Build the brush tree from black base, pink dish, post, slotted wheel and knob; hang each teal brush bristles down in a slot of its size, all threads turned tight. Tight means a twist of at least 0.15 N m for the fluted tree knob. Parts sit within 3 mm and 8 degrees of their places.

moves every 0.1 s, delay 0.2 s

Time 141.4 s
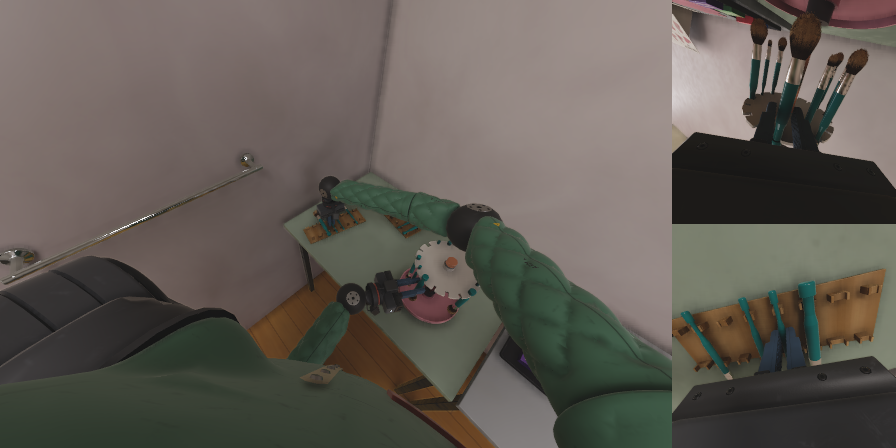C549 R494698420500600500412500452008e583604338 L566660329598500520480500598023e433680222

R503474498499501500500 L478499495500501501500
R519466490493509497500 L463499501500505506500
R538466479486519494500 L453500511499510513500
R552468473481526494500 L451502526499516520500
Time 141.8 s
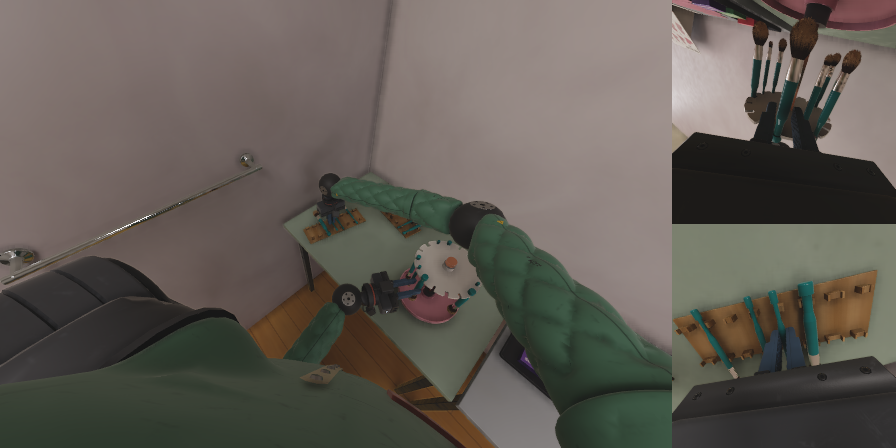C549 R497689418502600496410500456008e587599339 L557660329598503517483500599023e424679223

R557472471478528495500 L457505539499520524495
R556477471477528498500 L464506547501520525500
R556477471477528499500 L466507551503520525500e472488615
R554478470478527502500 L470508551505520525500e489485602
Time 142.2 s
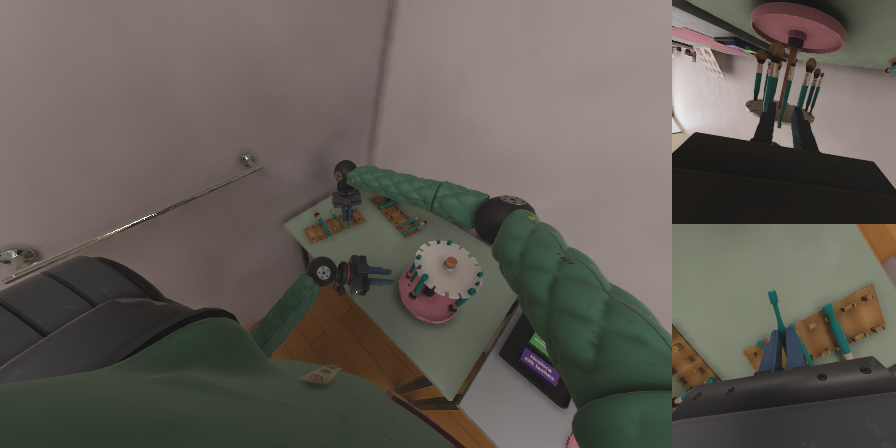C549 R520677407501594466400499494008e604597335 L539663343594534492509500600018e404679260

R553479469478527504500 L473509551507520524500e497480596
R554481469478528506500 L475510552509520524500e498473595
R555482469478528508500 L474513557511521524500
R555484470479528511500 L475516559513521523500
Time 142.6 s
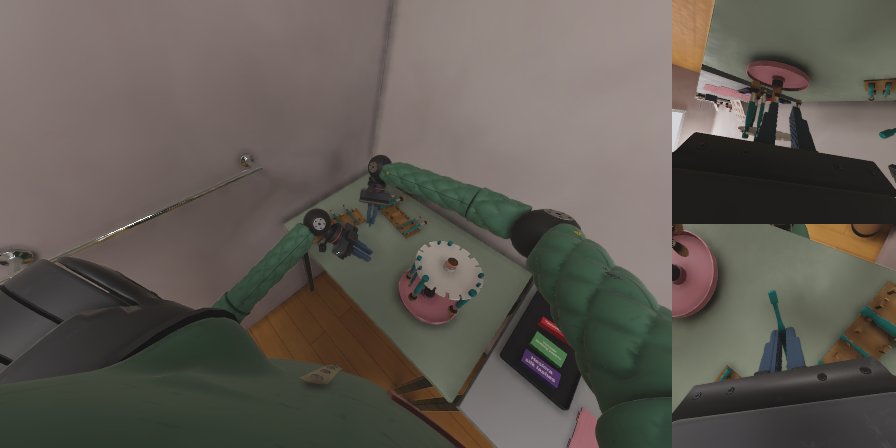C550 R540670396482581444404499529008e624601323 L527667362574562473535499594018e399671300

R555485471481528513500 L476518559514521522500
R555487470482529515500 L476519559516520521500
R554488470484529517500 L476520558518520520500
R555489469485529519500 L476523560520521519500
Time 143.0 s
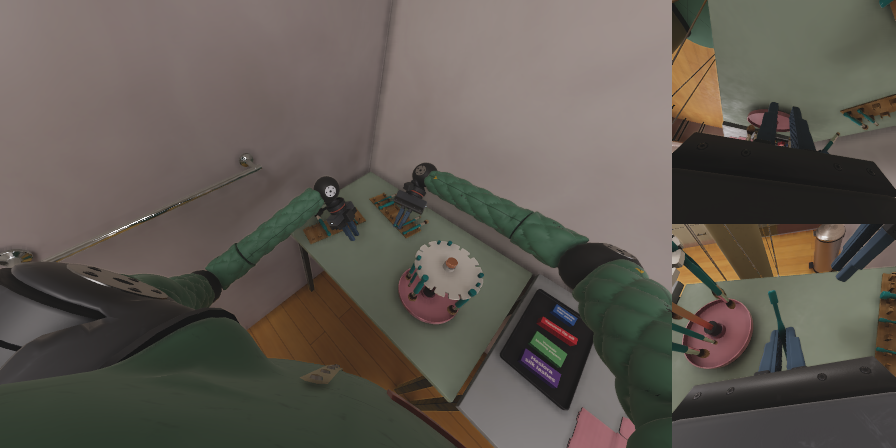C550 R562664385446558439424499565008e646608301 L516674388539587470562499578018e398655330

R554490469488528520500 L478524558521521516500
R552493466490529521500 L480522551519518513500
R549495463492529522500 L486517538515513509500
R539496466494524519500 L493509521509508505500
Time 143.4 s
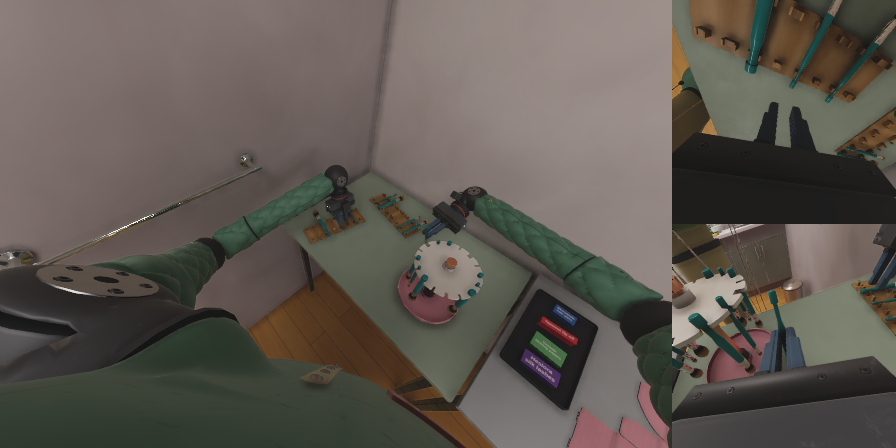C550 R588659371409524465464499593008e664616269 L504686416505600492585500553018e398643346

R528497472496518515500 L497504508
R515498482498512510500
R505500492
R500499498
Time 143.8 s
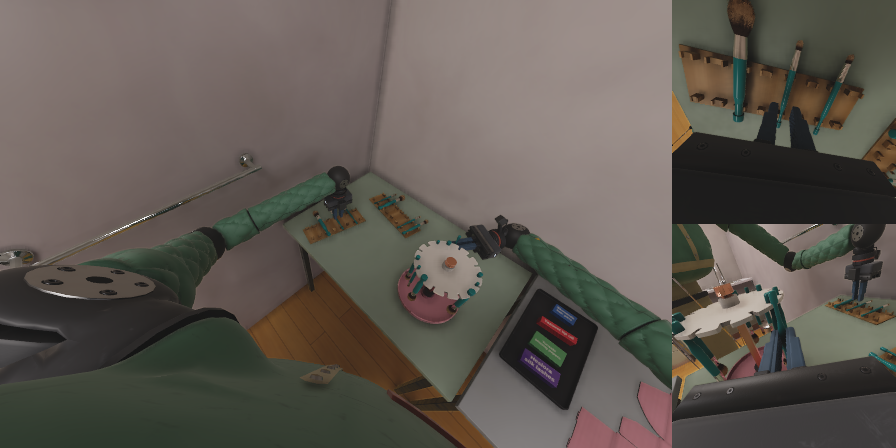C549 R600658360400501491491500600008e671621244 L502689423500600500588500547018e398641349

hold
hold
hold
hold
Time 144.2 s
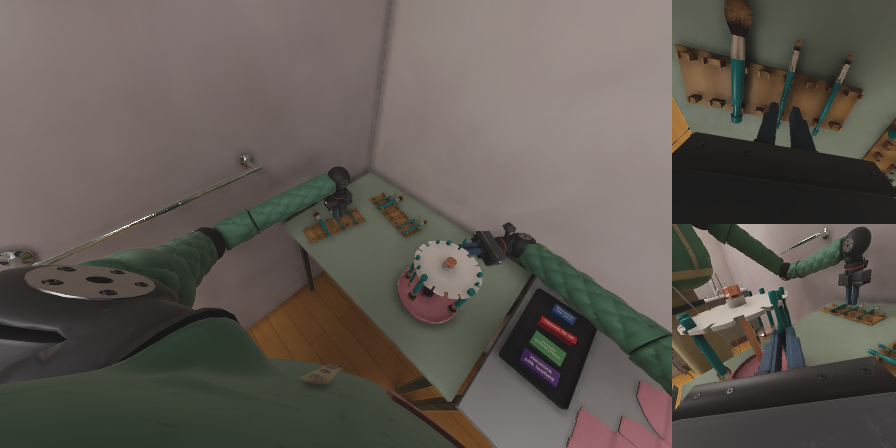C550 R601658359400500492492500600008e671621243 L502689422500600500588500547018e399641349

R499499499
hold
R497499500 L498498500
R497499500500501500500 L497498500
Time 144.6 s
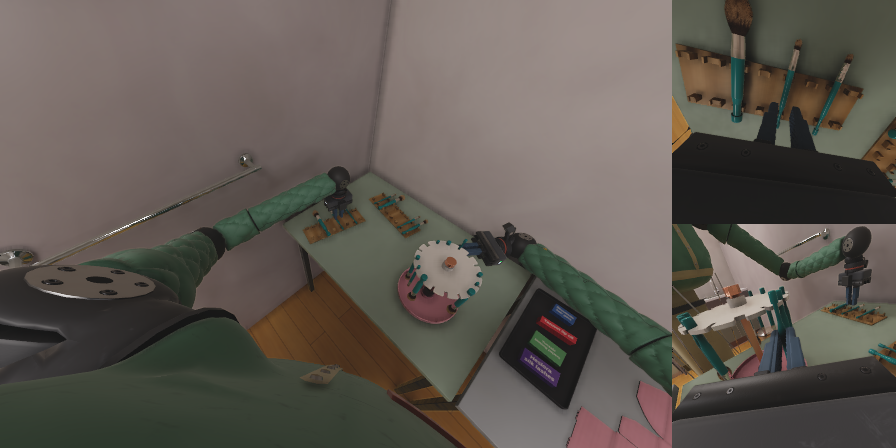C549 R601658359400500492492500600008e671621243 L502689422500600500588500547018e399641349

hold
R499499499
hold
L500499499
R496498496 L500502500
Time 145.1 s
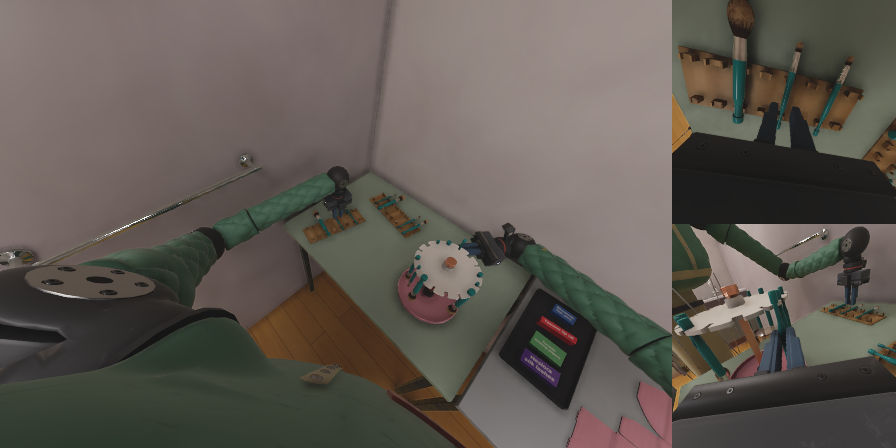C550 R600659359400500492492500600008e671621243 L501689422500600500588500547018e398641349

R493498492 L499506500501501500500
R491499490 L498510500
R491499490 L498512500
R491499491 L499512501
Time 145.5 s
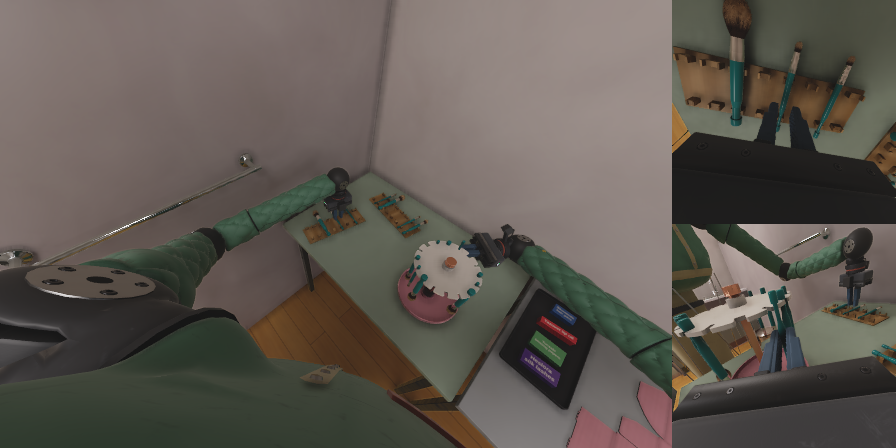C550 R598659357400500492492500600008e672621241 L501692422500600500589500546018e398642348

R492500492 L499511501
R495502495 L499509501
R497502498500500500504 L499506500500500500489
R499501499
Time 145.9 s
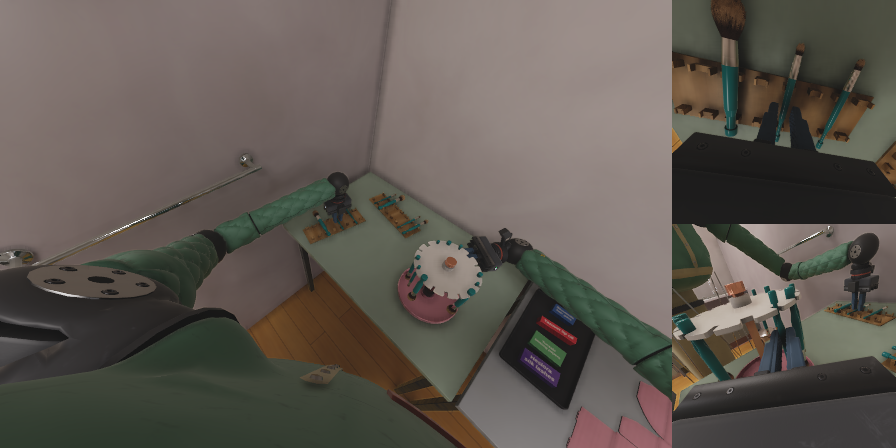C549 R595659354400500492492500600008e672621239 L501697423500600500589500546018e399643347

R499500499
hold
hold
L499499500
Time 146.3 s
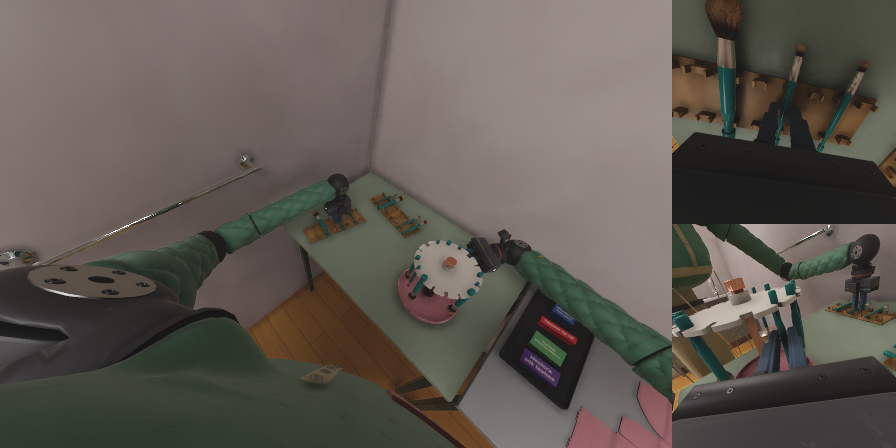C549 R595660354400500492492500600012e672622239 L501697423500600500589500546017e399643347

hold
hold
hold
R508498501 L499490499
R520498504 L499477497
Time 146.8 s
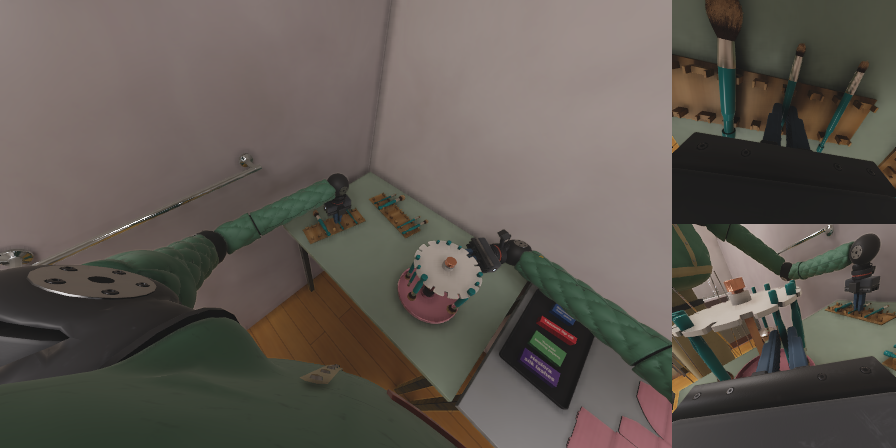C549 R595660354400500492492500600012e672622239 L501697423500600500589500546008e400643347

R525499513501500494500 L505467482495494497500e501498502
R522500525501500485500 L513465459488487492500e503507493
R508500533502499476500 L519468444483483489500
R493501534502499469500 L521473438482481487500
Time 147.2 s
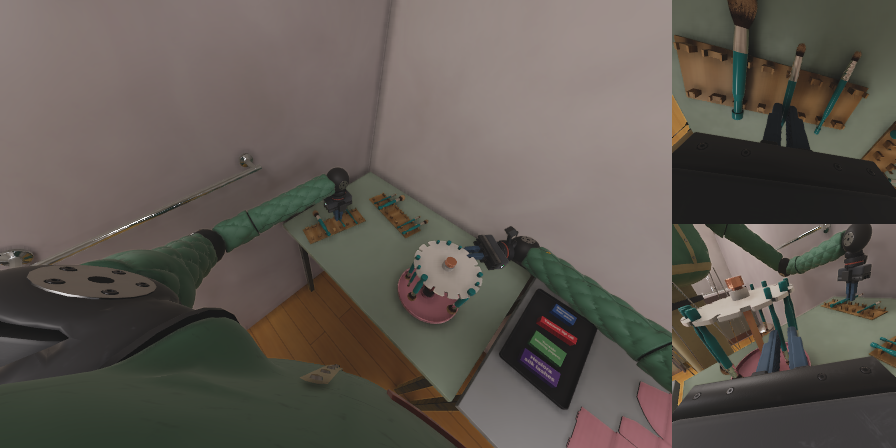C550 R604661360401510492492500600012e673618243 L504686415506600493584499554008e398644346

R485502535503500465500 L522475434482480484500
R483502535503500464513 L521477435483480483500
R481504539503499463500 L522478434484479482500
R480506542503498464500 L524479436486480481500
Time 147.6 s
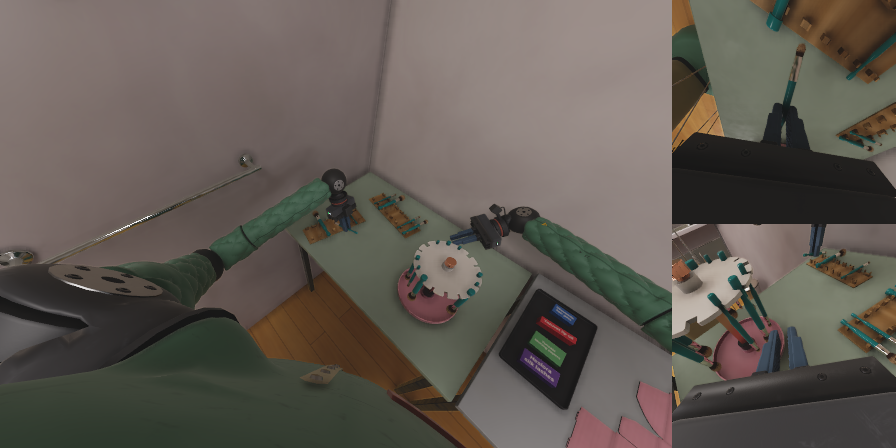C550 R600662375417555493491500600012e675606258 L513675389532591474565499576008e397656330

R478508548504498465500 L524481435487480480500
R476510553504497465500 L524483436488480479500
R476512553504495469500 L524485439491480478500
R475513553504494473500 L525486440493480478500
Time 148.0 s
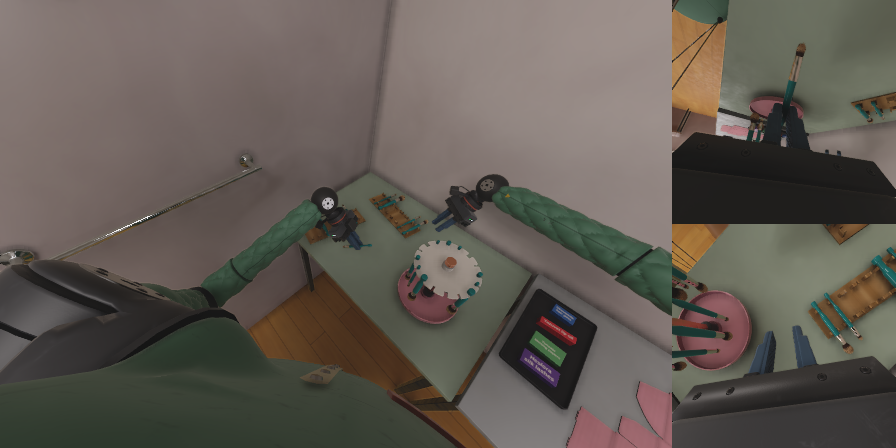C549 R591666395454589495488500599025e667594284 L524668363563573473540499592008e396669303

R476515552504493478500 L526487441494481479500
R475517552503492482500 L528489442495481479500
R475520553503490486500 L532490445497481478500e517508402
R475523553503489489500 L536491448499480477500e516500409
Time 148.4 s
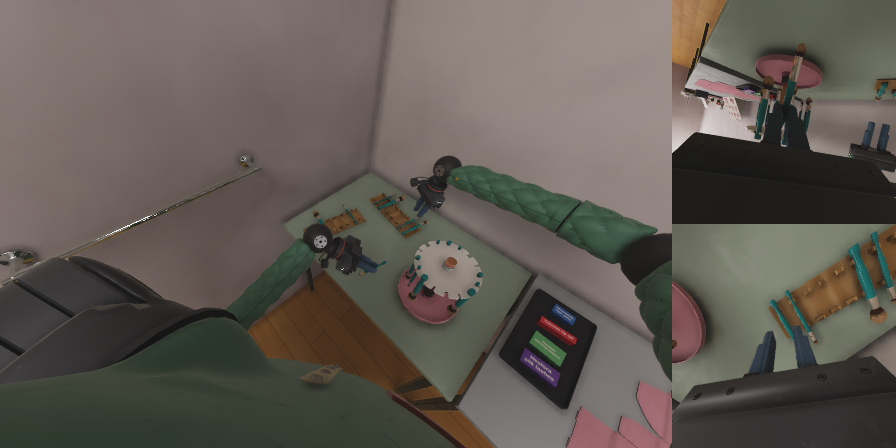C549 R581673418486599497478500597025e647589311 L536663338587547490512500599008e401678262

R474525554503487492500 L543492455501480477500e529497411
R473526552502486495500 L550494465503480477500e546496418
R478524544501487497500 L550495477504482480500e547496441
R483520534501489499500 L542497487503486485500e536498468
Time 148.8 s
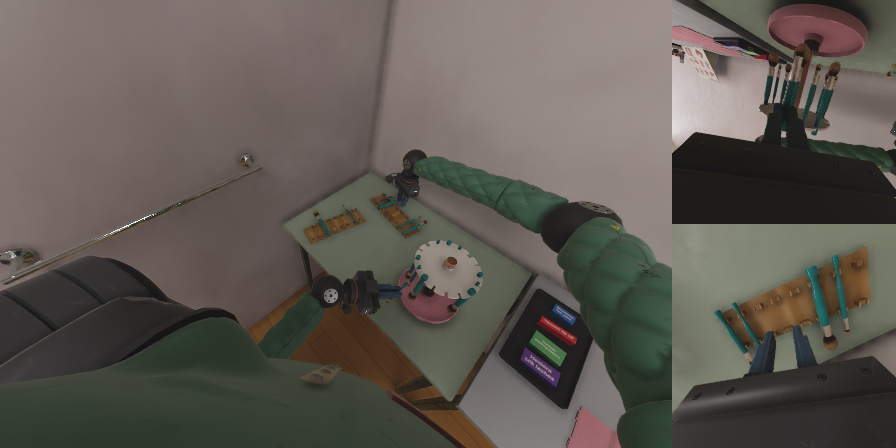C549 R569684445500600499458501591025e619591330 L557659319597512521479499598008e413677224

R490513520501493500500 L526498495502492491500e522501491
R495507507 L513499498501496495500e511503501
R498503500
hold
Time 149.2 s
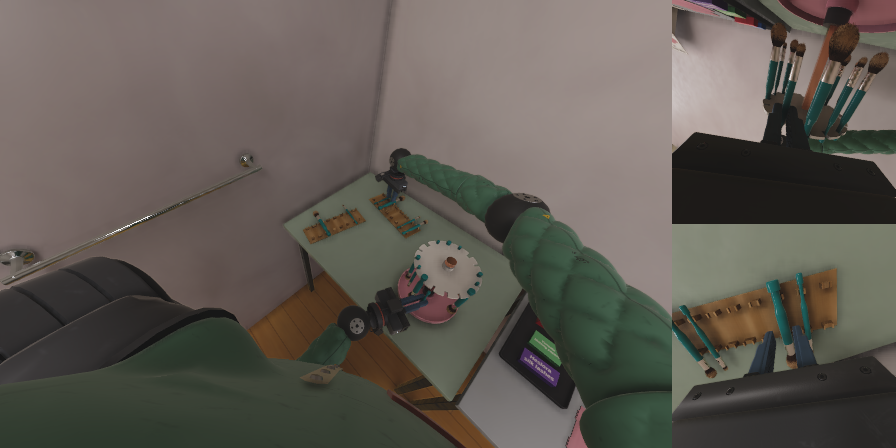C549 R565689452500600500451500587025e600594337 L566659317595500532468500595008e423676214

R500499497500499500500
hold
hold
hold
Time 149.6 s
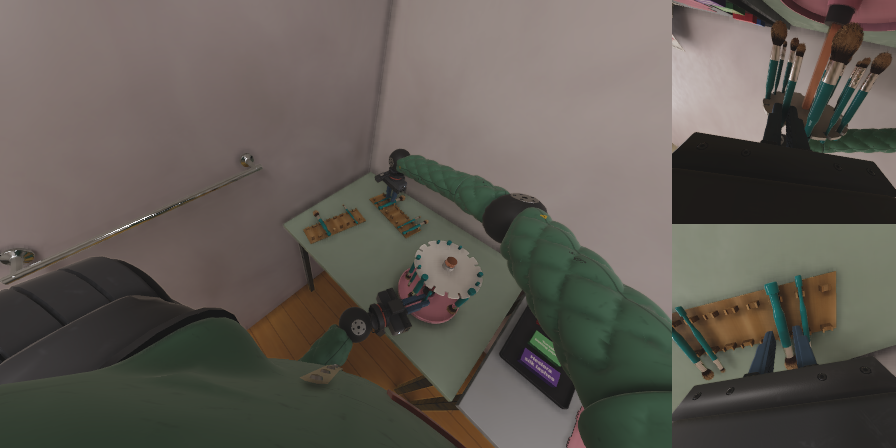C549 R565689452500600500450500586025e600594337 L566659317595500532468500595008e423676214

hold
R502497498 L501499499
hold
L501499498
R500498498
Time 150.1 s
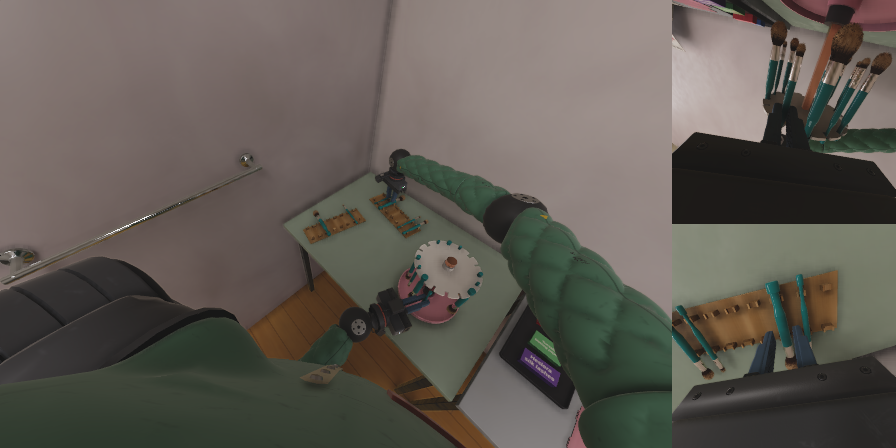C549 R565689452500600500450500586025e601594337 L566659318595500532468500595008e423676214

hold
L501499500
R499502497 L504499503
R497506495 L507498507
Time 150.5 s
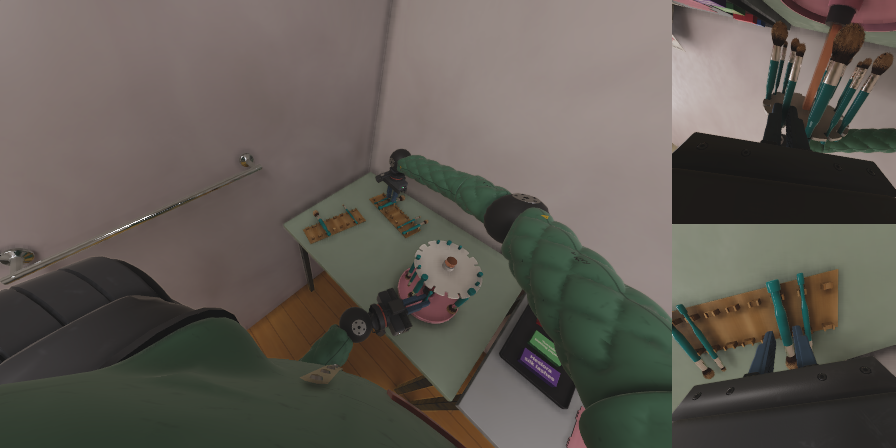C549 R565689452500600500450500586025e601594337 L567659317595500532468500595008e423676214

R497510495 L509498509
R498511497 L509499509
R498511498 L508500507
R499510498 L506500506
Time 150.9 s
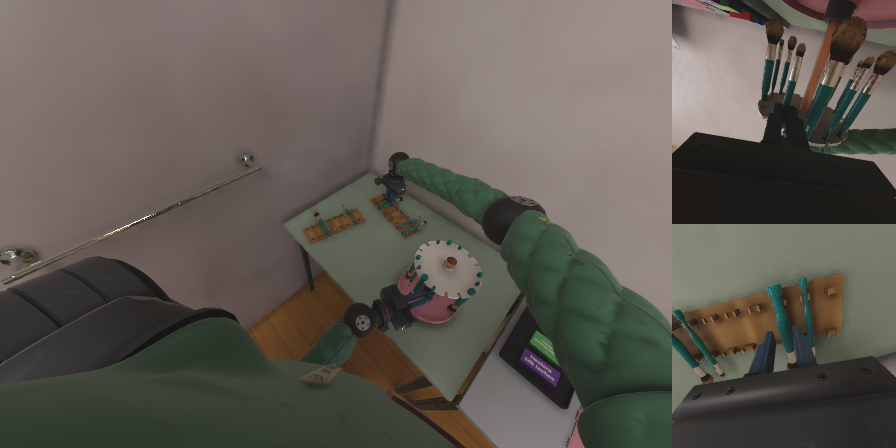C549 R564693451500600500450500586025e599597336 L570659321595500532468500595008e428678217

R499507497 L503502503
R499504498501500500487 L501503500500500500507
R499501498
hold
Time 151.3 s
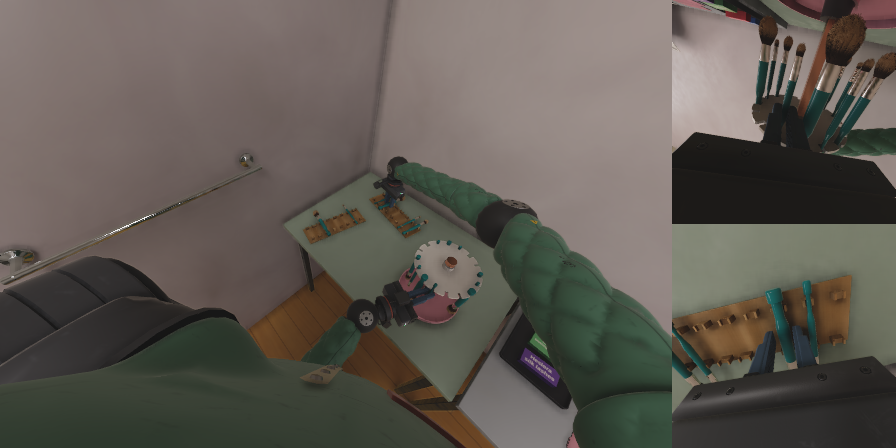C549 R564697451500600500450500587025e598599336 L572660323595500532468500595008e429679219

hold
R500497499
R500486498 L491499495
R501473496500501500496 L479499491500500501500
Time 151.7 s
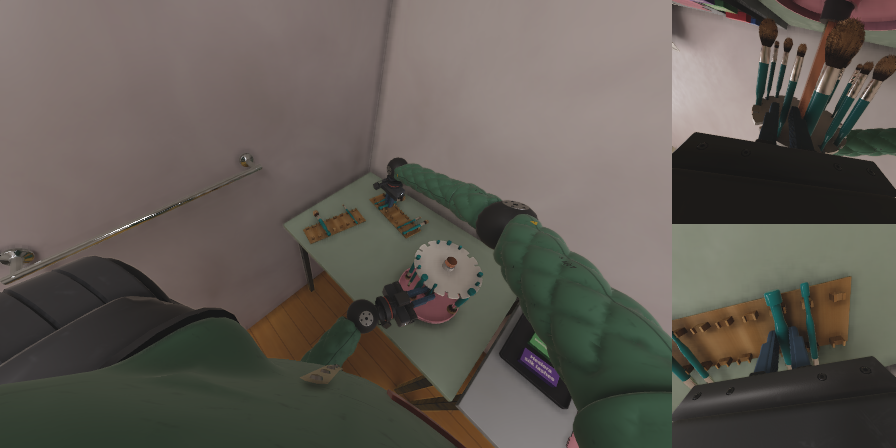C549 R564698451500600500450500587016e598599336 L572660323595500532468500595015e429679219

R509465482499503501500 L468499496498501507500
R518465464499506502500 L462500506496502515500
R526467452498508505500 L466502521494503522500e510506513
R528471446496509508500 L475504538493505528500e519519551
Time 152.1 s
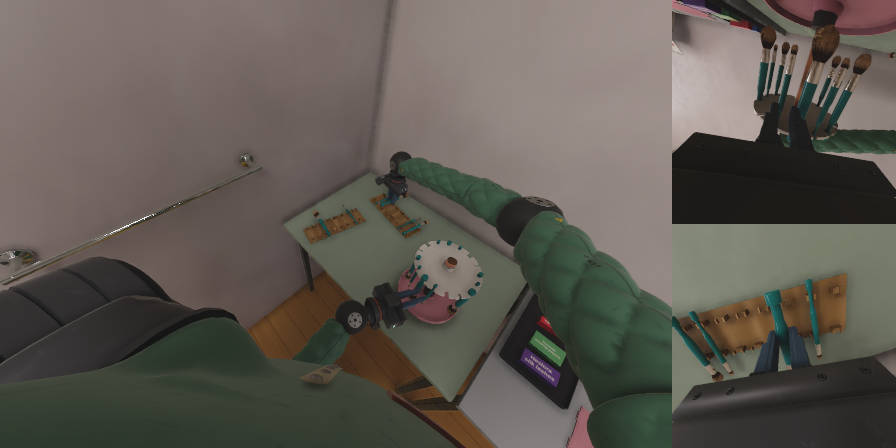C549 R569683441499600500455499589016e616592331 L558660323594515529471500596015e425676213

R527476448495508509500 L483504550493507530503e534525573
R523480454495507510500 L491504549494508527500e536521584
R520482457495506511500 L497503545495509524500
R520482456495505513500 L499503544497512522500
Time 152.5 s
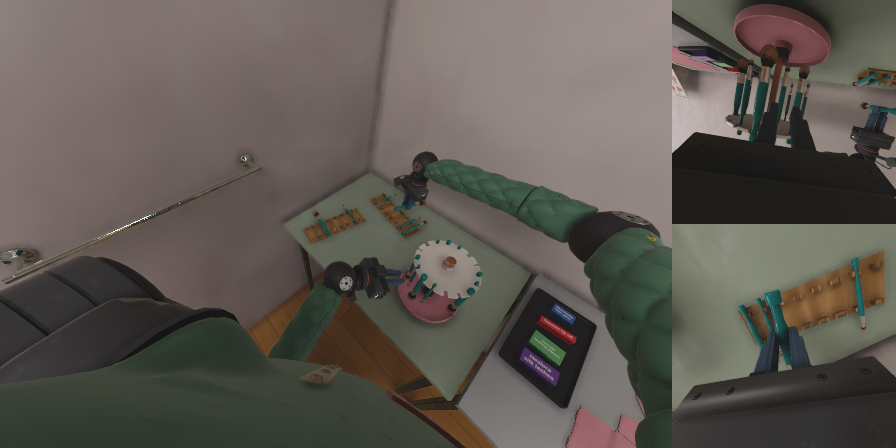C549 R578675423487599496465499594016e641590316 L551662341585549518479499598018e433684238

R520483455495505515500 L500503544498514521500
R520484455495505517500 L501503543499515521500
R521484452494505520500 L502504545501518521500
R522486450494504523500 L502505547502520520500
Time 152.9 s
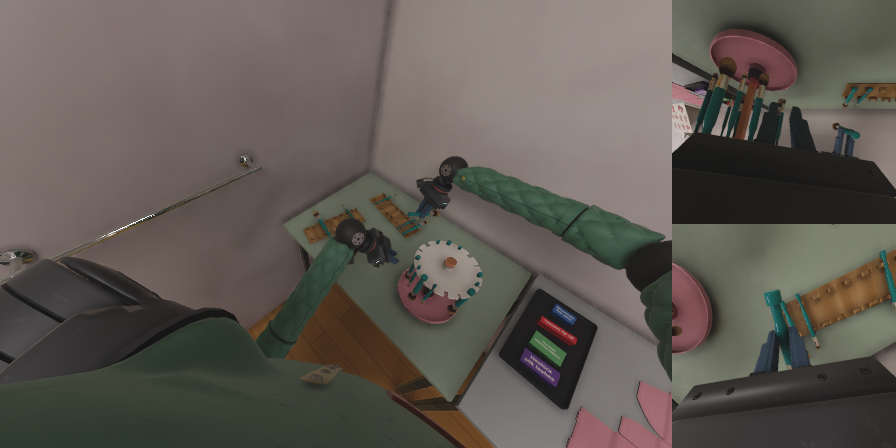C549 R587668404467594491472499596016e659592297 L551664359567574501499499600018e439685278

R524486446493504528500 L503506550504524519500
R524487443492503533500 L503507552505527518500
R524488441492503536500 L502508553506530517500
R521490443492502537500 L502508551507531514500e508458574
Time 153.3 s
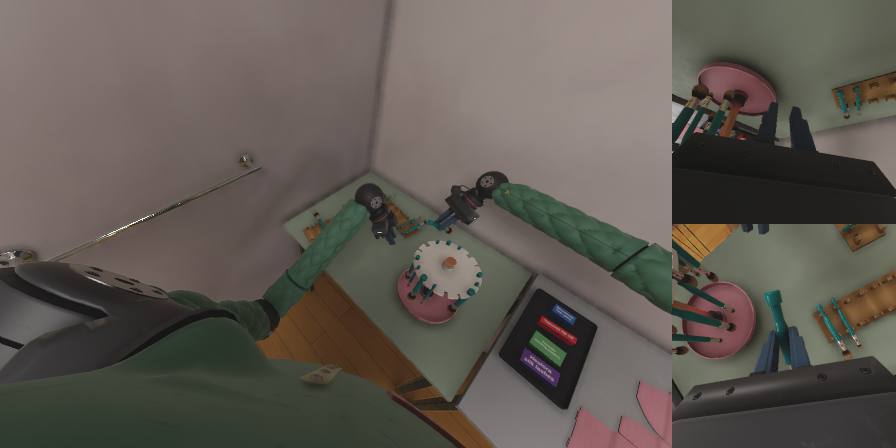C550 R598662379429569484478500598016e672599271 L552668383537592485538499592018e442674316

R518491445492502538500 L501508550509532511500e508457567
R514493448493501538500 L501509548509533509500
R509495456494501534500 L502510545508534507500e508458553
R506496465495501528500 L502509545508534505500e508457548
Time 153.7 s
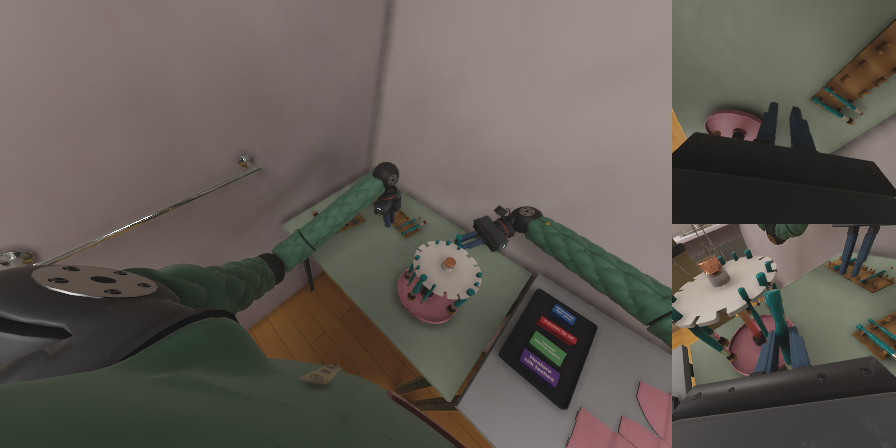C550 R605659360406528481480500598016e675610249 L553672402516597484573500568018e444657344

R502497479497500517500 L502509542508533503500e510463538
R500498490499500508500 L503509540507535502500
R499499497 L502509538506535501500
L502509537506534500500
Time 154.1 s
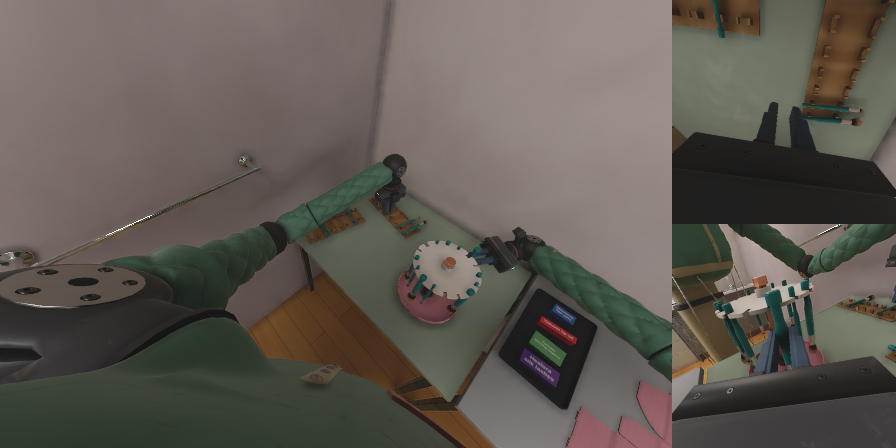C550 R607658350402500481481500598016e674617241 L554677421502599490597500523018e446641361

L502509537505535499500
L503509535504535499500
L503509533504535499500
L503509533503536498500
